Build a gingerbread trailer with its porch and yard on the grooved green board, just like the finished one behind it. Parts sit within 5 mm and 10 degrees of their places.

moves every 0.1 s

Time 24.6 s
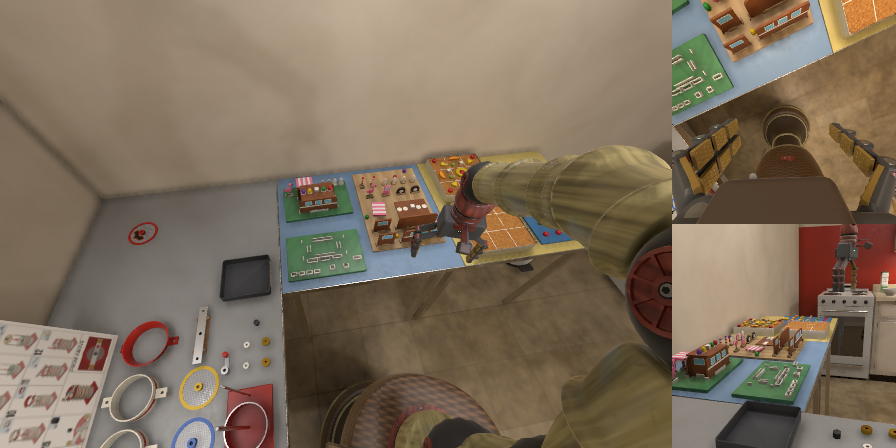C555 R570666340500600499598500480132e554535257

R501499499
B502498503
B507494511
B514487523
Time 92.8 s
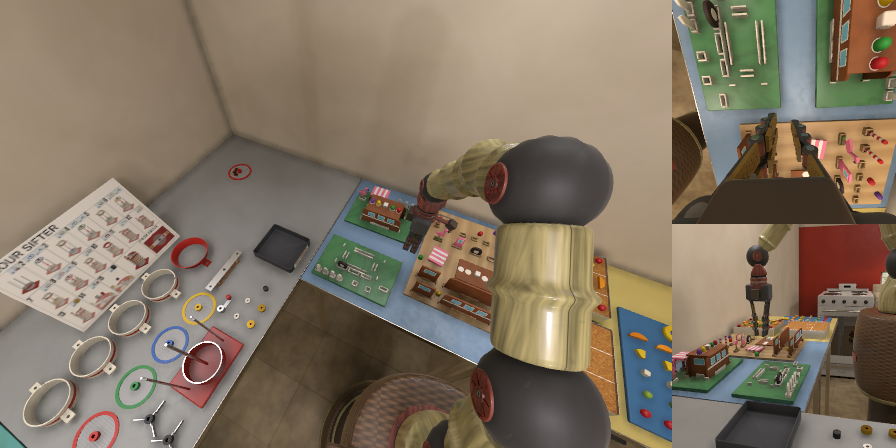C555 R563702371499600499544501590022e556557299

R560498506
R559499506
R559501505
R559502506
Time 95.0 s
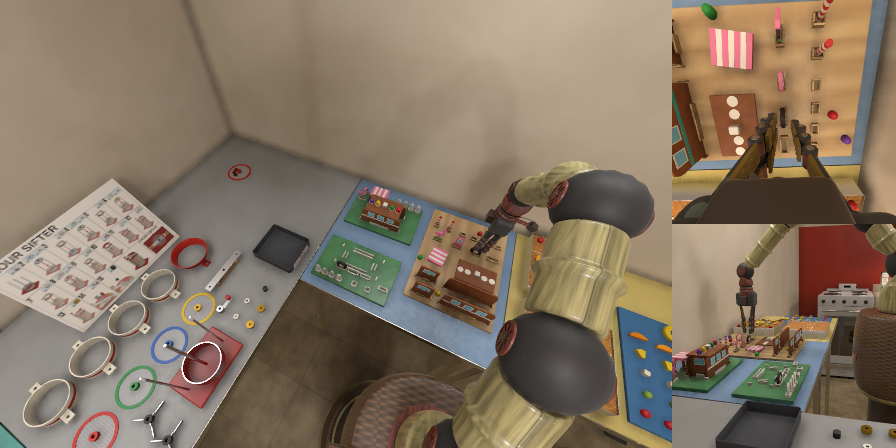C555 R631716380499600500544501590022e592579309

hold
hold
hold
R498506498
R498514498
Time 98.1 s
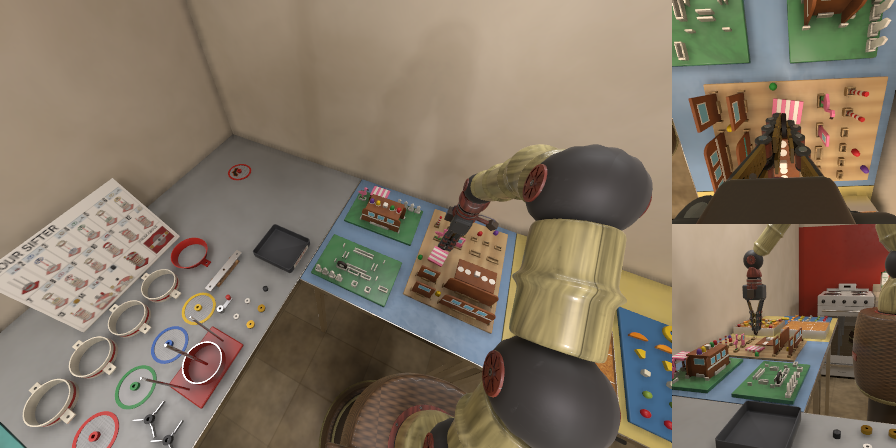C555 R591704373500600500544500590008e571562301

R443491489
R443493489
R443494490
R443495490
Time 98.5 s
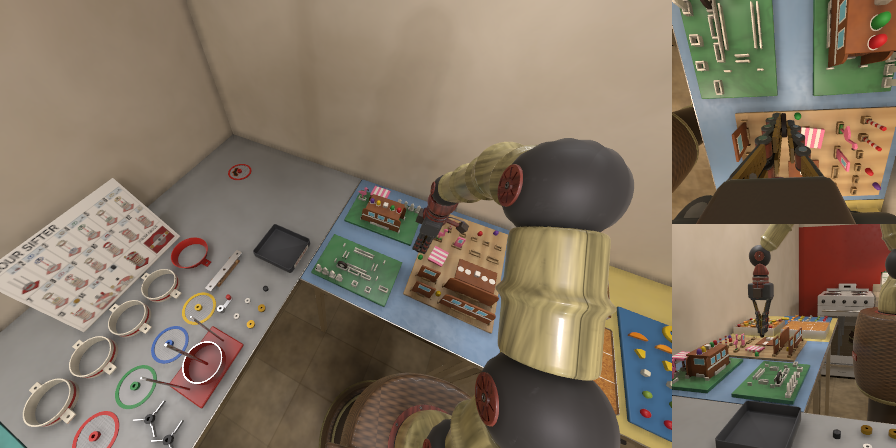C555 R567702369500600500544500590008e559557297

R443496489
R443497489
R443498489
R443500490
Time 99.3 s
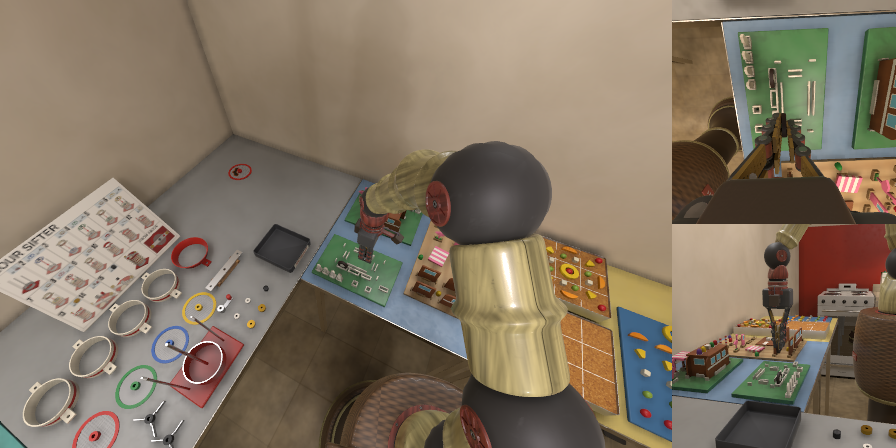C555 R522705360500600500544500590008e538555293

R467522493
R483528496
R494530500
R501525499
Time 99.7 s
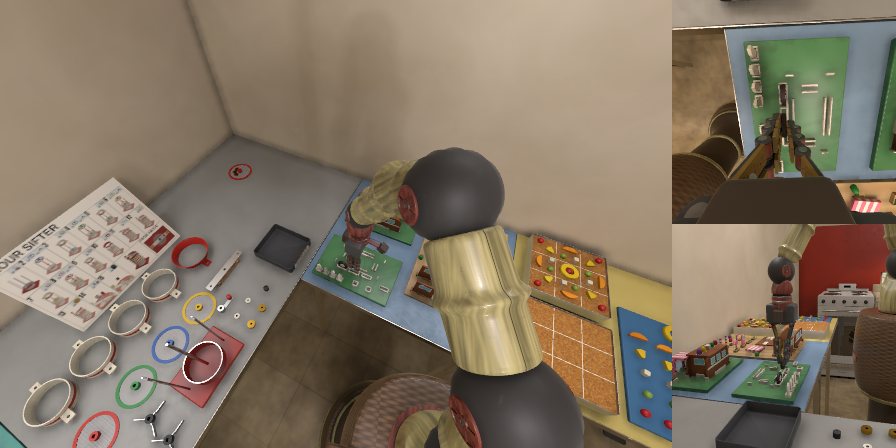C555 R516715359500600499544501590008e532561299

R501516499
R501506499
hold
hold
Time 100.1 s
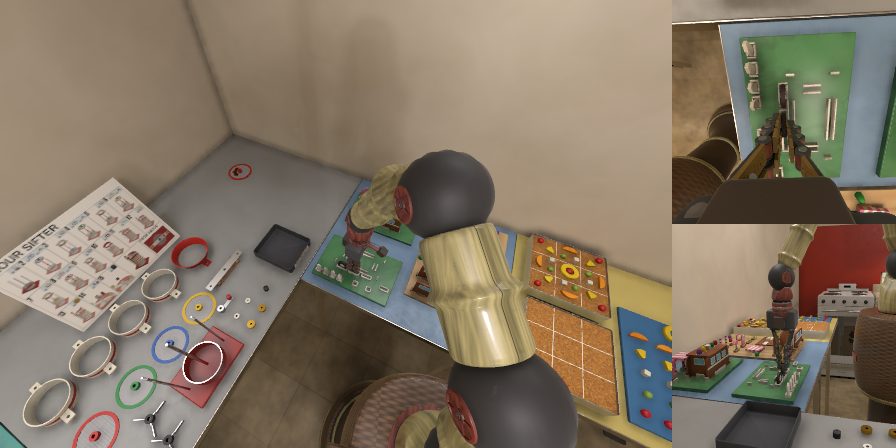C555 R515720359499600500544501590008e531564301

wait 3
R501498499
R502498499
hold
hold
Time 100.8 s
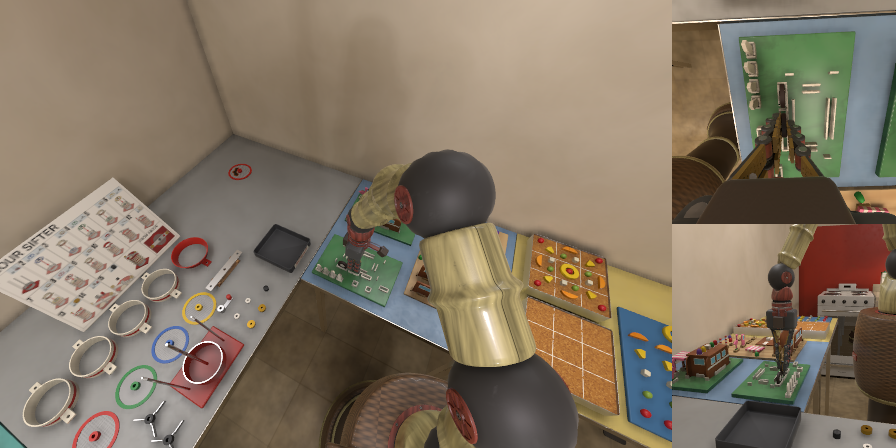C555 R516720359499600500544501590008e532564301

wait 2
R501500498
R501501498
R501503498
R501503499
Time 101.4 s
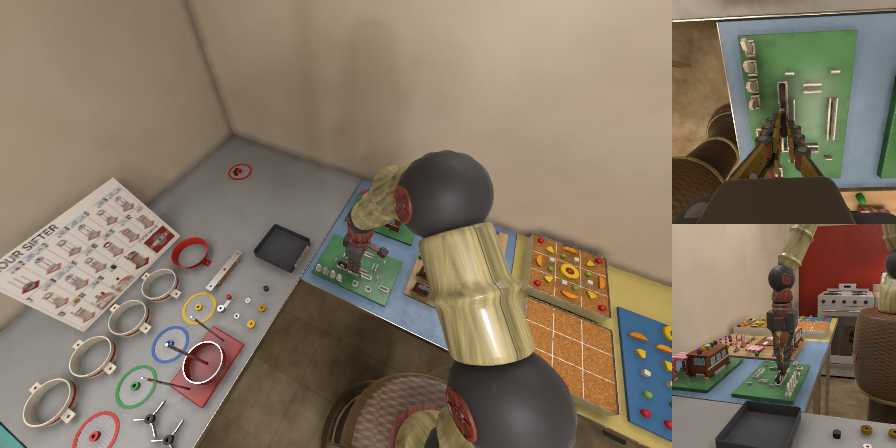C555 R516721359499600500544501590008e532564302

R501504499
R500504499
R500504499
R501502499
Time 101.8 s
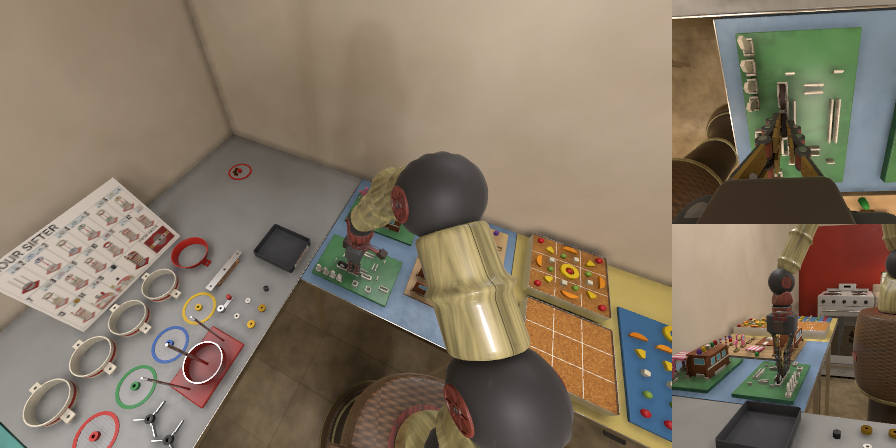C555 R516723359499600500544501590008e531566303

hold
hold
R501499499500500500510
hold
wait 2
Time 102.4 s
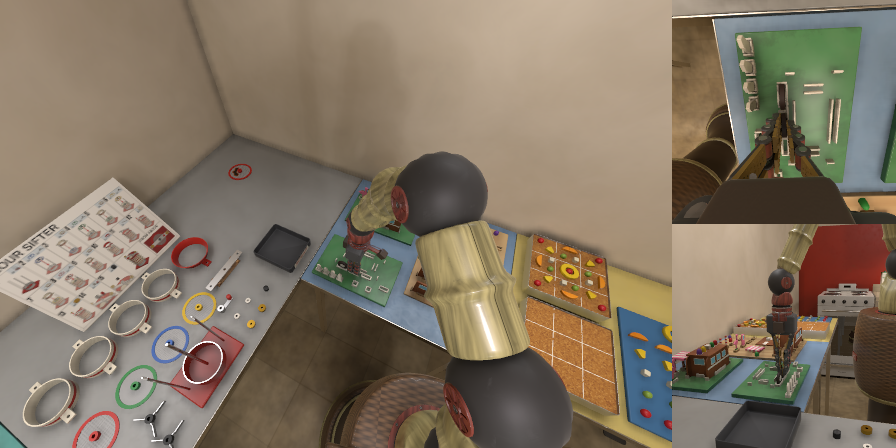C555 R516723359499600500544501590008e531566303

hold
hold
hold
hold
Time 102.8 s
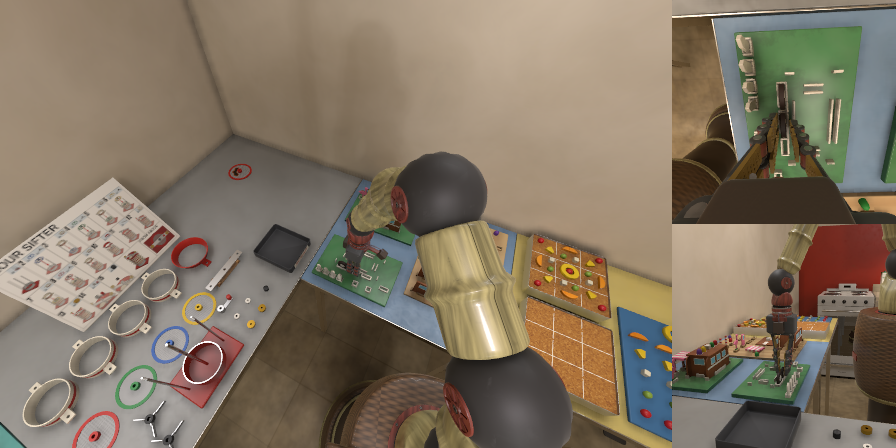C555 R516724359499600500544501590018e531566303

hold
hold
hold
R500490498500500500503
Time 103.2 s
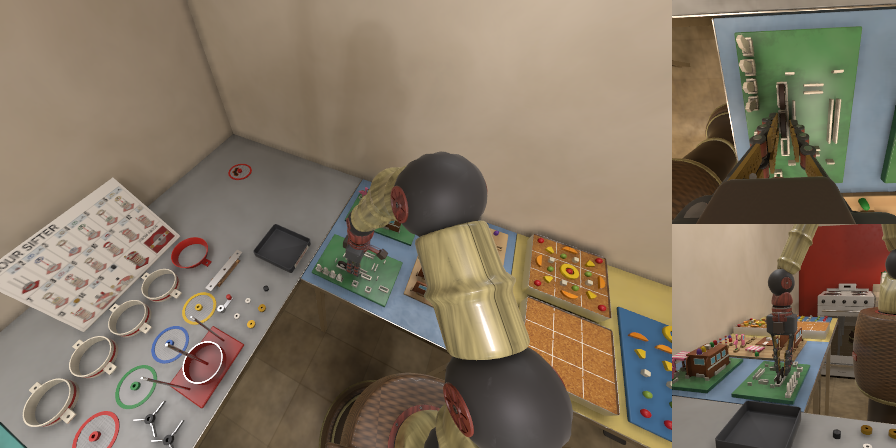C555 R516724359499600500544501590018e531566303

R500482498
R501471499
R505466500
R522465506500500500503
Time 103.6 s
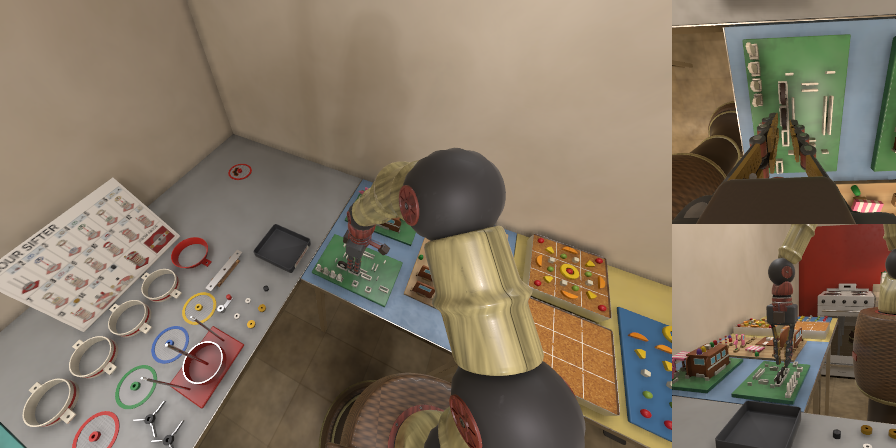C555 R516714359499600500544500590020e533560298

R542471510
R553479513
R553483514
R552486514
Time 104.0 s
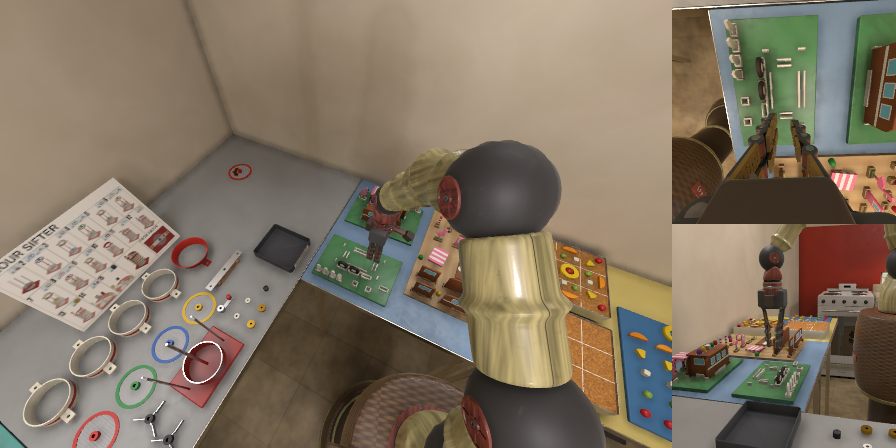C555 R532705364499600500544501590021e543556296

R552488513
R553490513
R553491513
R553493513
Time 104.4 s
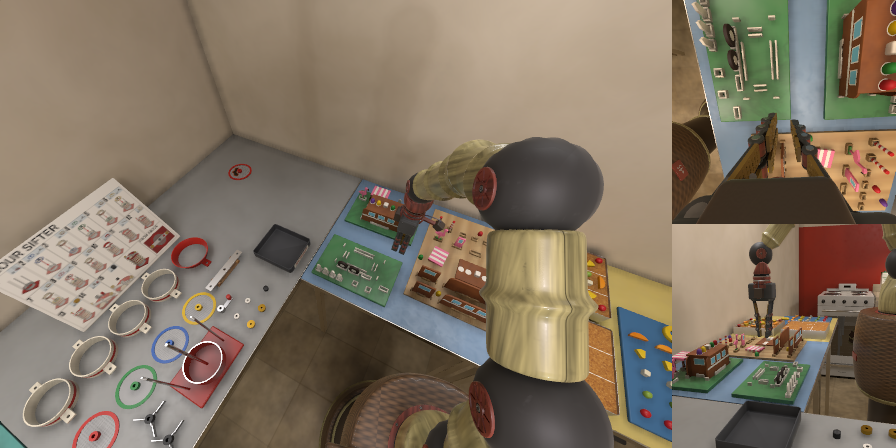C555 R556701370498600499544501590021e553556297

R554495514
R554496514
R554497513
R553498513
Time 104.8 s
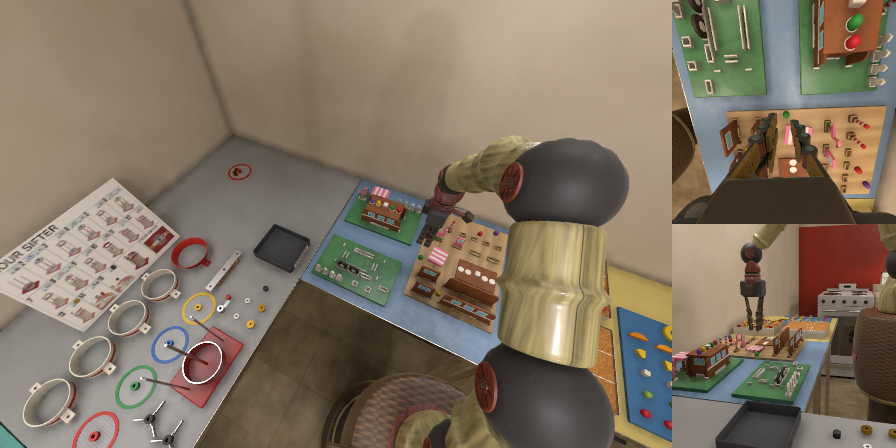C555 R577699376498600499544502590021e563559300

R553500513
R553501513
R553503514
R552507513
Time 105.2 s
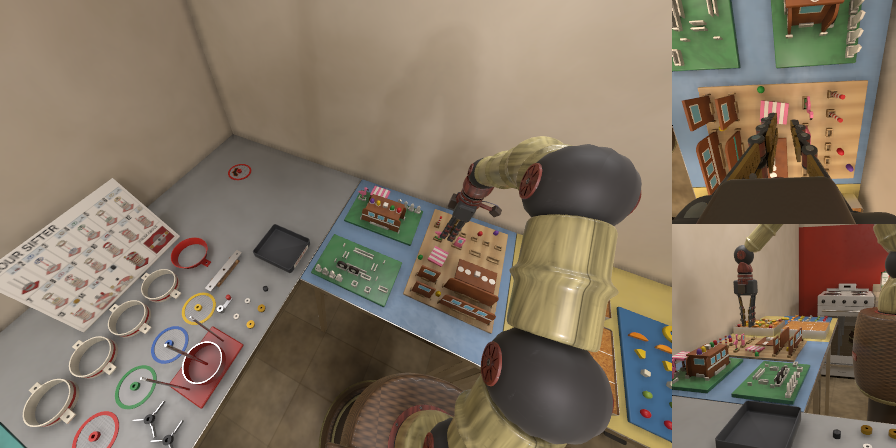C555 R596700382498600499544502590021e573565305

R548512512
R538516509
R526518506
R513517502
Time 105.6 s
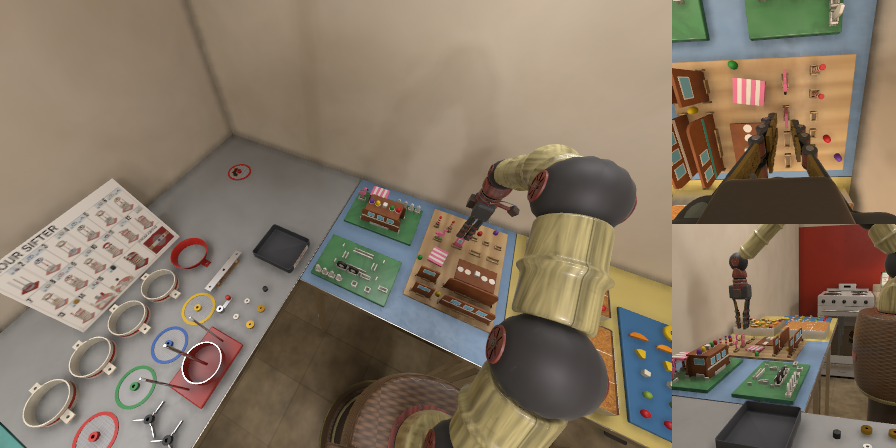C555 R615707387498600499544502590021e582574310

R504511500
R499505499
hold
hold
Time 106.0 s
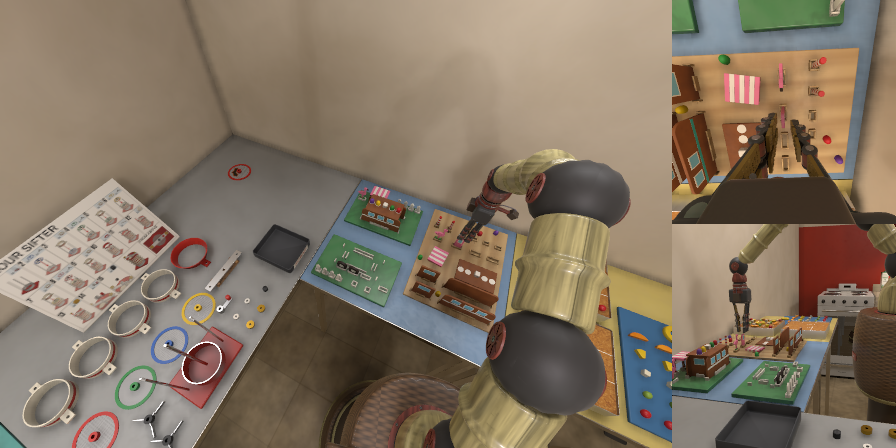C555 R616711387499600499544501590021e583576311

hold
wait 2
R499498499
R498498499
hold
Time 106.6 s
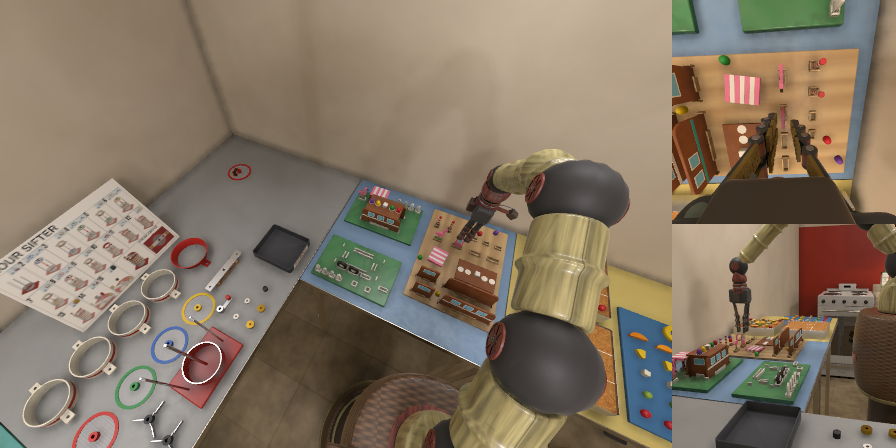C555 R616711387499600499544501590021e583576311

hold
hold
R499507499
R499515498
R499521498
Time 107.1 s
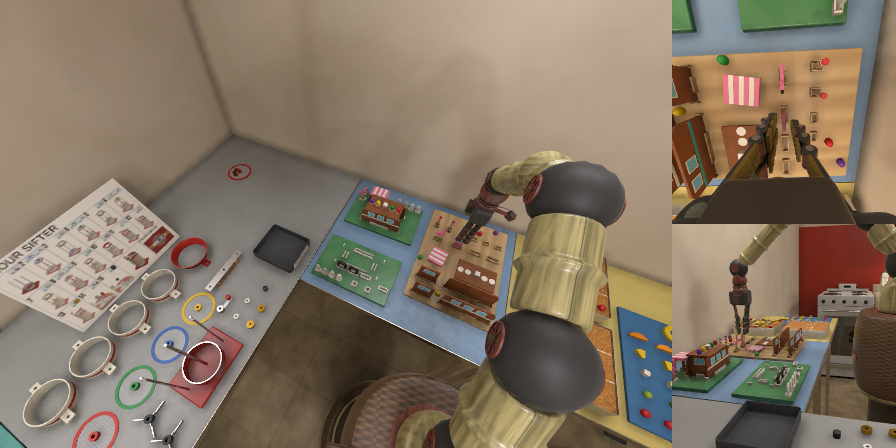C555 R615714387499600499544501590021e583578312

R500518500
R499511499
hold
hold
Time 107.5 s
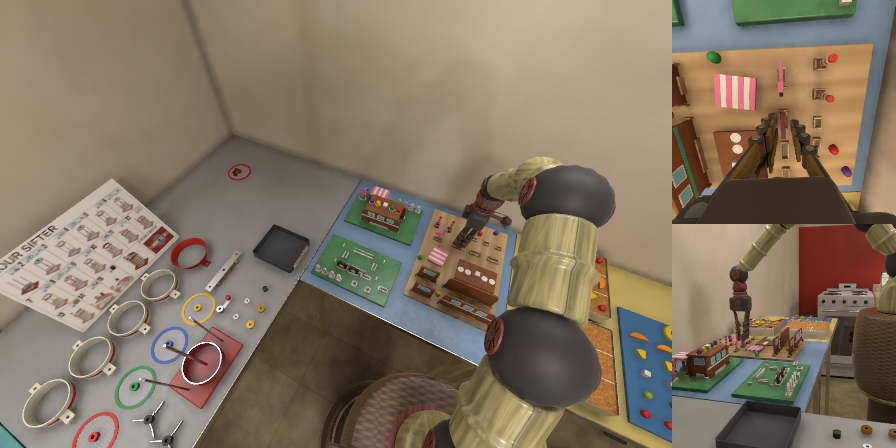C555 R615719387499600499544501590021e584581314

R500498498500500500486
R500498499
hold
Re501500506
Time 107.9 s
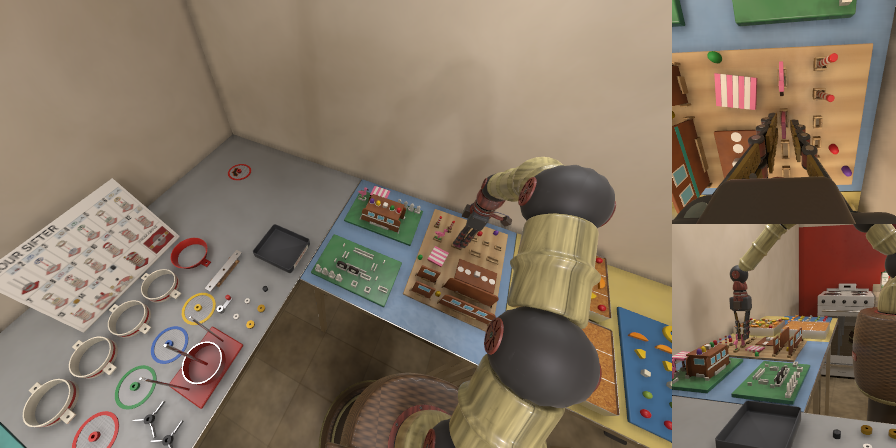C555 R615719387499600499544501590019e584581314

hold
hold
hold
hold
R500491499
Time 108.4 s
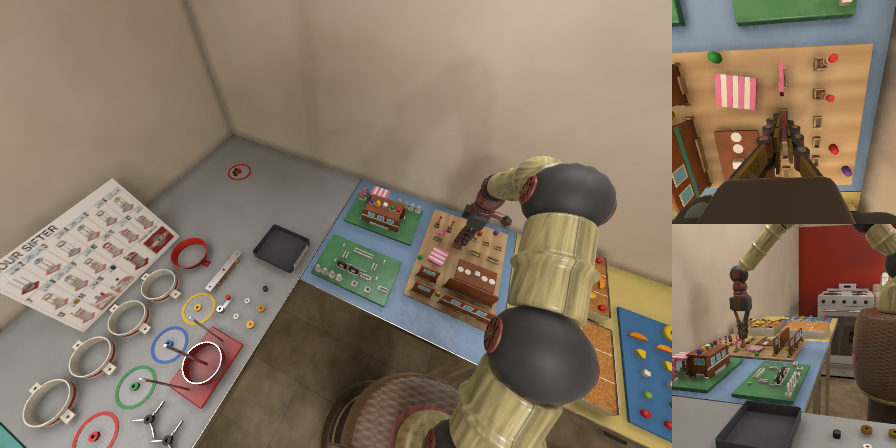C555 R615719387499600499544501590006e584580314

R498482499
R492472497
R483469492
R470471488
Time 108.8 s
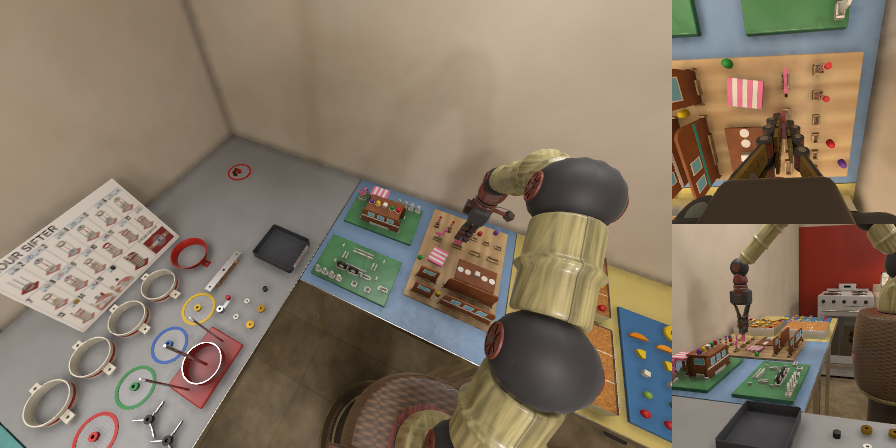C555 R612710386499600500544501590006e581574310

R458477484
R450483482500500500500
R449487482
R449491481
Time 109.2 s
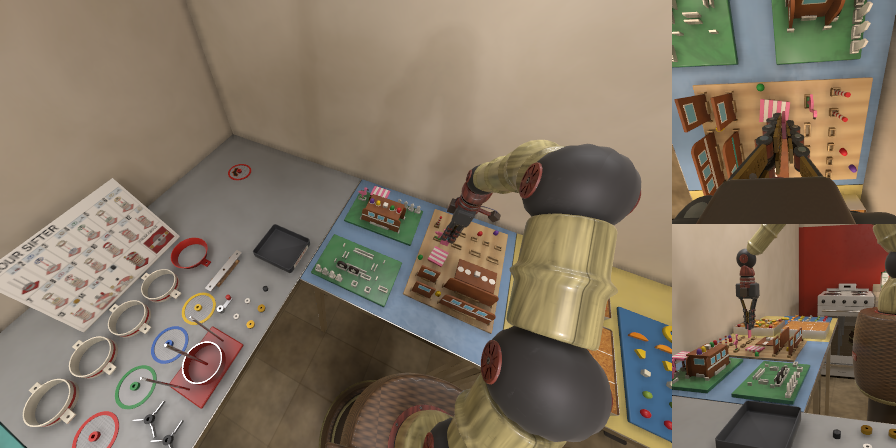C555 R594703379500600500544500590006e571563304

R449492481
R449494480
R449495480
R449497480
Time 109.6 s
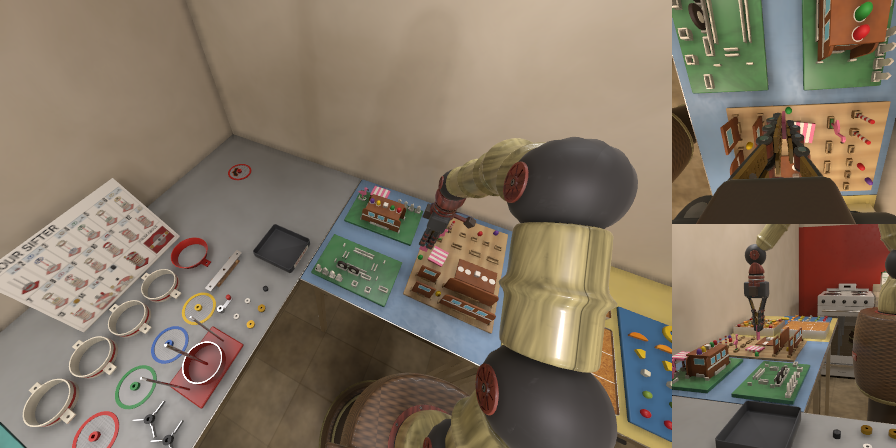C555 R573701372500600500544500590006e560557298

R449499480
R449501481
R449502481
R450504481
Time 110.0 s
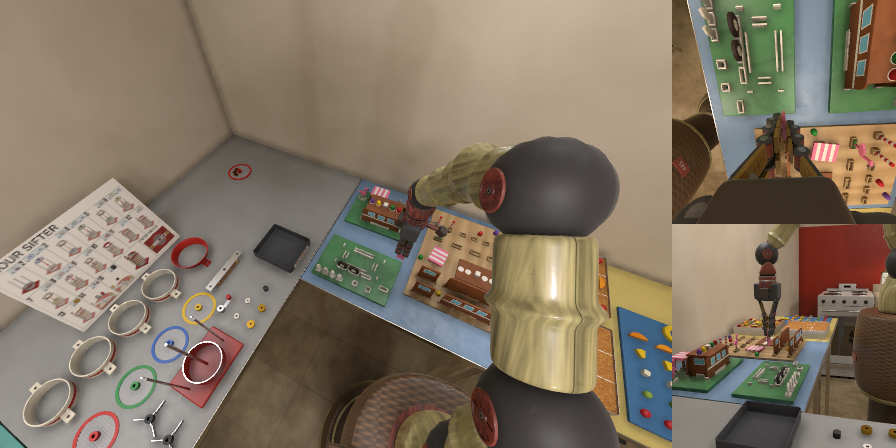C555 R555701365500600500544500590006e550554293

R450506481
R451510481
R455514482
R465520486
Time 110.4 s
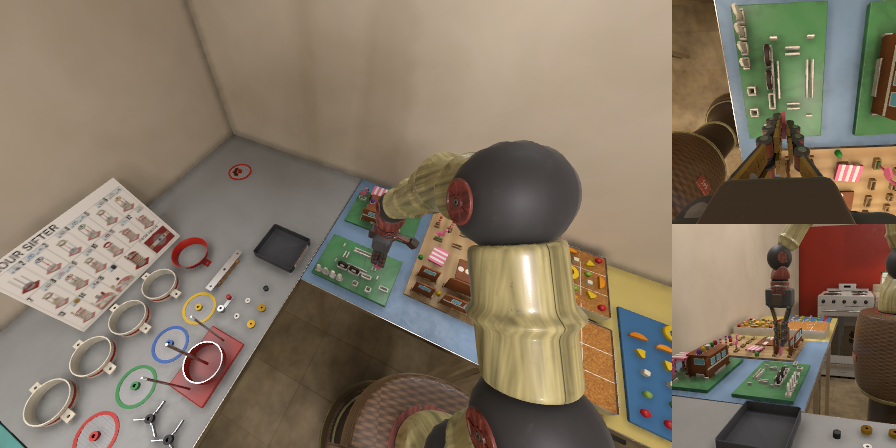C555 R532706356500600500544500590006e541554292

R477521491
R489519495
R497512498500500500500
R501505499
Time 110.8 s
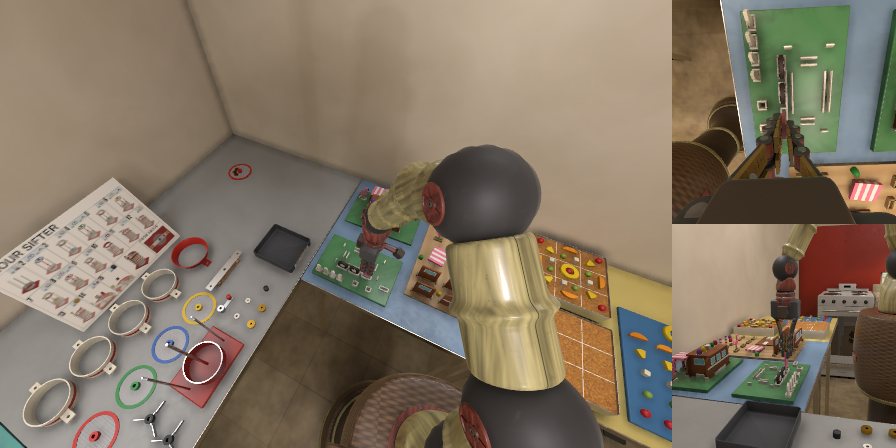C555 R526714354500600499544500590006e537558295

hold
hold
hold
hold
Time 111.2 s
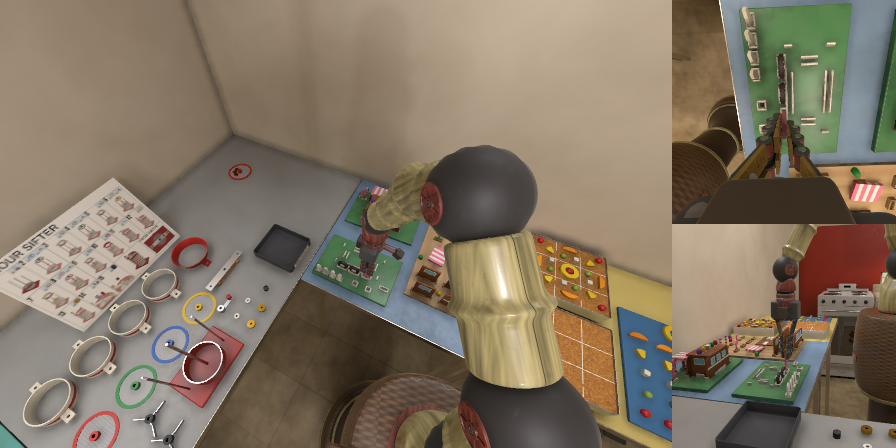C555 R526714354500600500544500590006e537558296

R501499499
R502499499
hold
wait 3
R500499499
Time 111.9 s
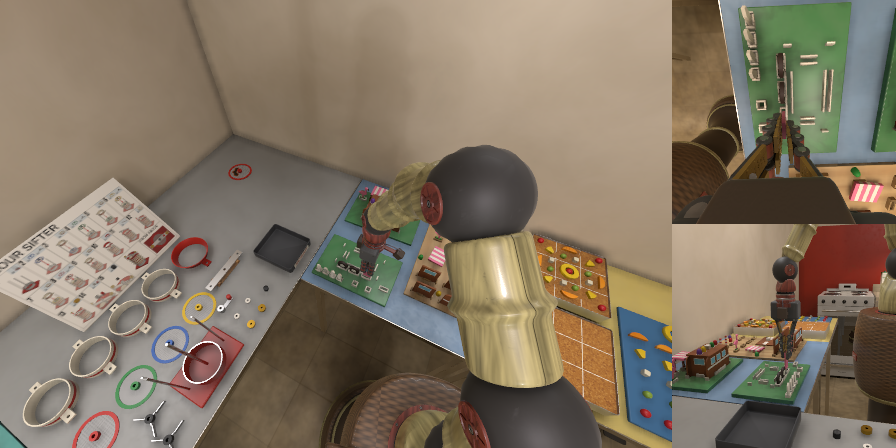C555 R526714354500600500544500590006e537558296

R500501499
R501503499
R501503499
R501503499
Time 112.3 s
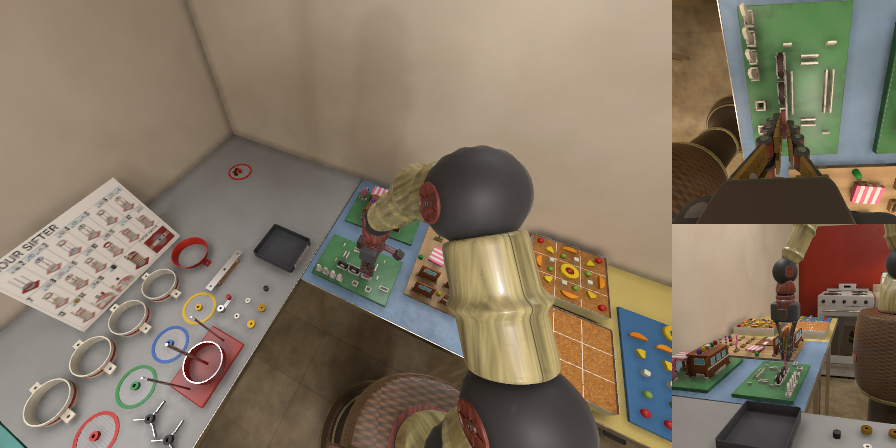C555 R526716354500600499544500590006e537559297

R500503499
R501503498
R501503498
R501503498
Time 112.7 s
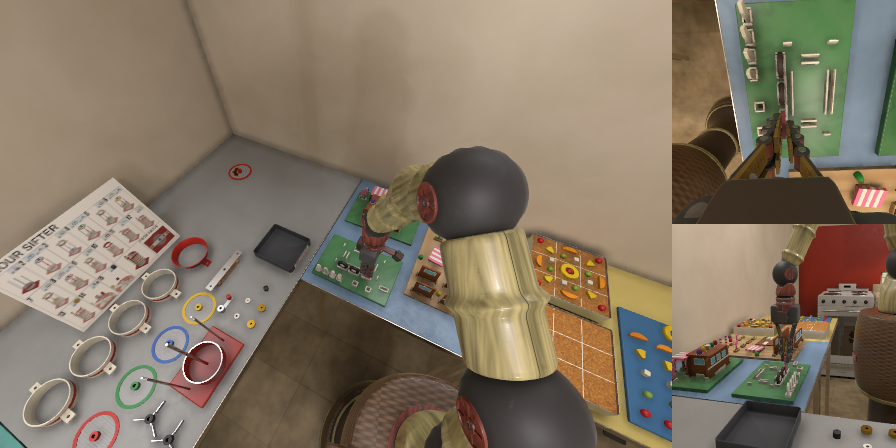C555 R526718354500600500544500590006e537560298

R501502499
hold
hold
R500499498
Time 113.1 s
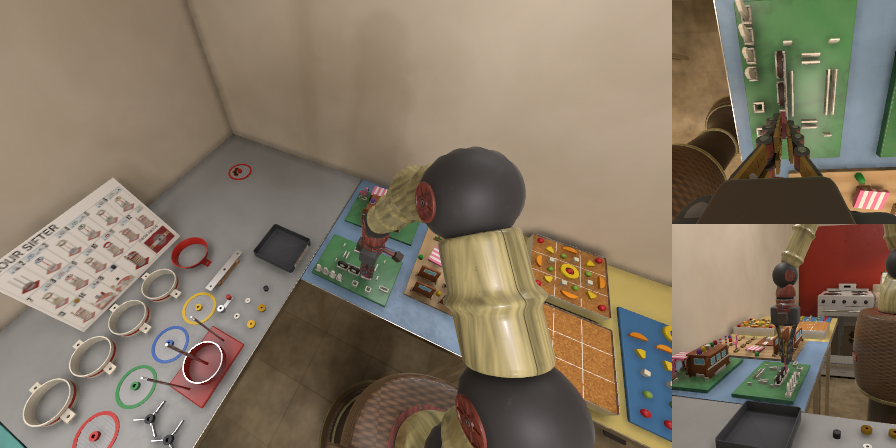C555 R526719354500600500544500590006e537561299

hold
hold
hold
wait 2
R500499498500500501510
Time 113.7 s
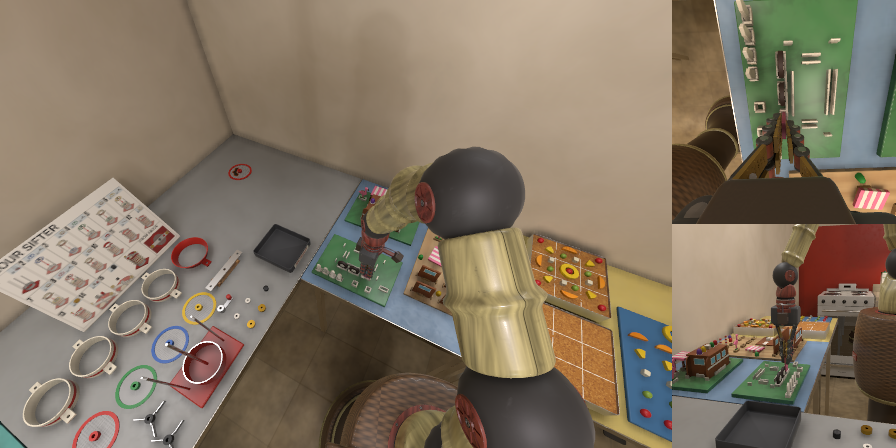C555 R526719354500600500544500590006e537561299

hold
R501499499
hold
hold
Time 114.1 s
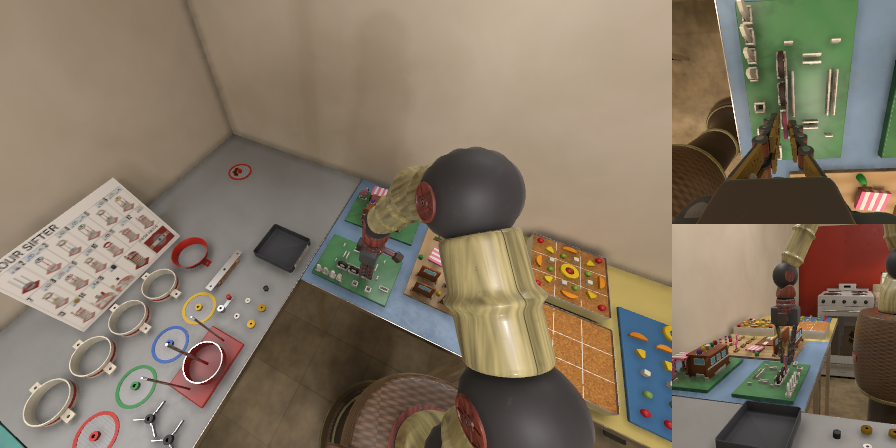C555 R526719354500600499544501590014e537561299

hold
hold
hold
hold
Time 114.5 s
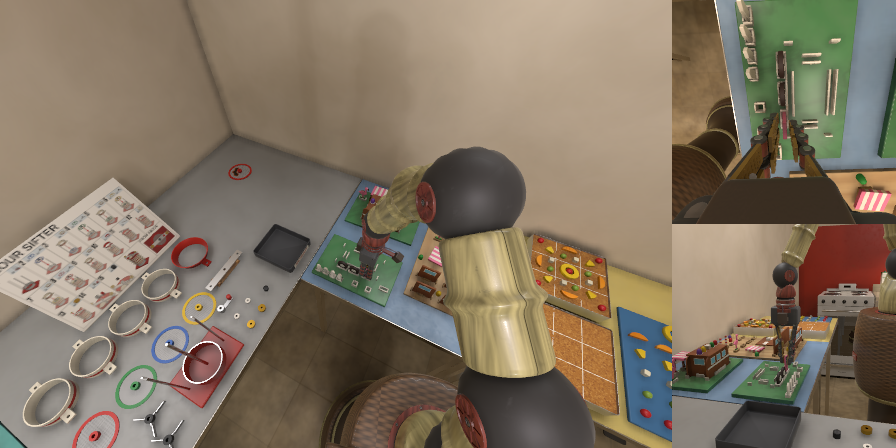C555 R526719354500600499544501590016e537561299

R500491499500500500504
R500481499
R501469499
R505463497
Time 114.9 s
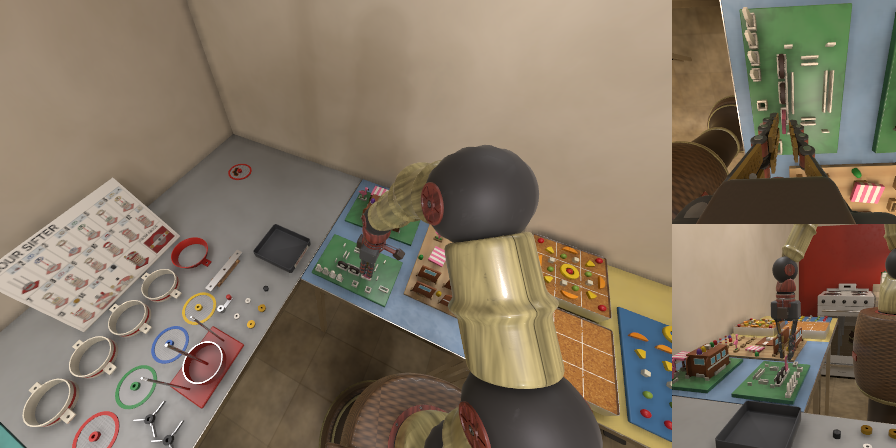C555 R526714354500600499544501590016e538557294

R521463491
R540470483
R551477479
R553482479
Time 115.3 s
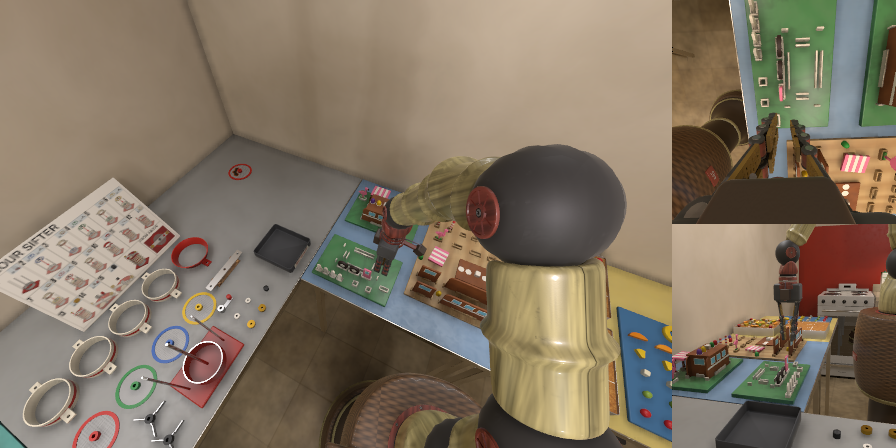C555 R539700349499600500544500590020e545548284

R552487479
R552490479
R553492478
R554494478
